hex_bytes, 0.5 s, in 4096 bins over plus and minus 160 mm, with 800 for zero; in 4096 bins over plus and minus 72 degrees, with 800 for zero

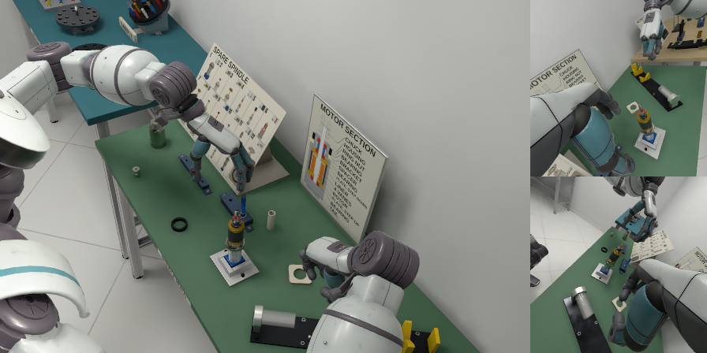R 176 924 612, -1 100 1, -50 -1 87, 12, tips 24 35 133, 26 81 135, 9 55 93. L -55 895 889, -2 98 -19, -99 1 14, 89, tips 22 -5 153, 33 -115 155, 9 -115 154. Base. Camera 1143, 5 70 71, 100 -7 0

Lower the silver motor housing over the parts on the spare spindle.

800800800800800800E4E80080080080080080080080080026DC9C81580F79171A8B97FF7727FF7FF8D37FF7FF8BD800800800800
